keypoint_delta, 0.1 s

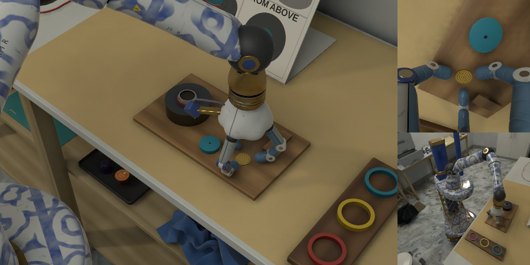R 64 827 705, -1 100 0, 61 1 79, 40, tips 0 -28 133, 24 14 132, -24 14 133. Base. Camera 840, -1 73 68, 100 2 0

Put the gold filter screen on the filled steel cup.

R500505500497500497502500504t500500500i500500500m499501500 B500500500
